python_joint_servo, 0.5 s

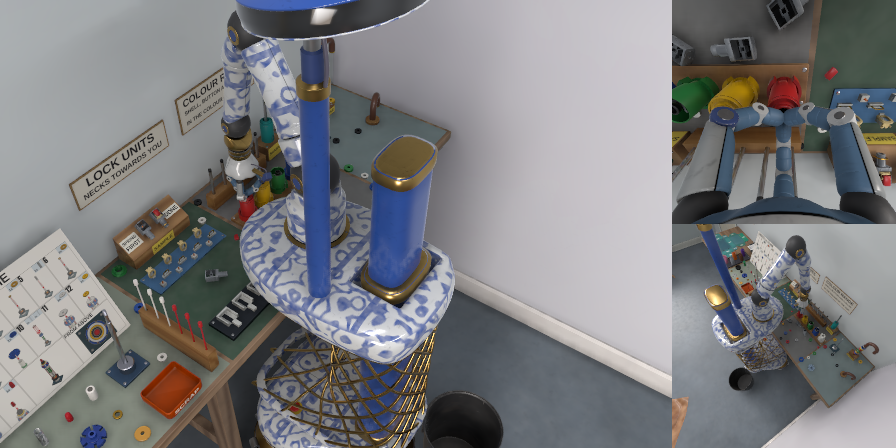R joints 14 32 1 136 -3 13 -71, 367 -73 92, 0 0 -100, 50 87 0, 0, tips 0 -9 133, 7 4 134, -6 3 134. Torso joints 584. Base. Camera -625 876 1376, 40 -56 -72, -81 -58 0
arm.servo_j([0.252, 0.552, 0.020, 2.367, -0.050, 0.219, -1.232])
arm.gripper.move(0.000)
arm.move_thumb(0.000, -0.009, 0.133)
arm.move_index(0.007, 0.004, 0.134)
arm.move_middle(-0.006, 0.003, 0.134)
torso.move(0.584)
base.move(0.000, 0.000, 0.000)

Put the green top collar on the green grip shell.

arm.servo_j([0.149, 0.495, 0.018, 2.411, -0.010, 0.203, -1.131])
arm.move_thumb(0.000, -0.006, 0.131)
arm.move_index(0.002, 0.001, 0.131)
arm.move_middle(-0.001, 0.001, 0.131)
torso.move(0.585)
